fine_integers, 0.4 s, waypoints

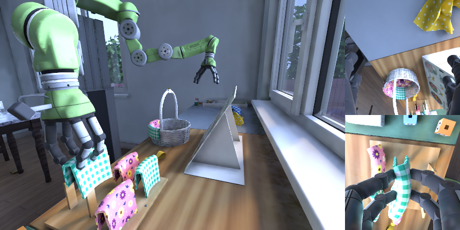R 535 -456 161, 7 2 -100, -95 -29 -8, 15, tips 18 -15 146, 18 16 146, -18 16 146, -18 -16 146. L 504 417 281, -5 -26 -97, 98 -18 0, 126, tips 18 74 147, 18 -74 147, -18 -74 147, -18 74 147. Base. Camera 871 -619 328, -51 83 -24, 86 51 -4
53523,-45576,16108,-24788,18307,-743,1469,1830,-1458,14554,1842,1611,14604,-1842,1580,14623,-1842,-1553,14558,50399,41654,28134,22706,18960,-3015,12610,1842,7401,14657,1842,-7408,14654,-1842,-7407,14654,-1842,7407,14654,0,0,0

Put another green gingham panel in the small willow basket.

49479,-31421,19865,-22692,20963,-802,32,1848,1519,12777,1842,-2654,11749,-1842,-2781,11676,-1842,2633,11742,50385,41715,28123,22700,18954,-3011,12610,1842,7401,14657,1842,-7409,14653,-1842,-7409,14653,-1842,7409,14653,15,-20,-3
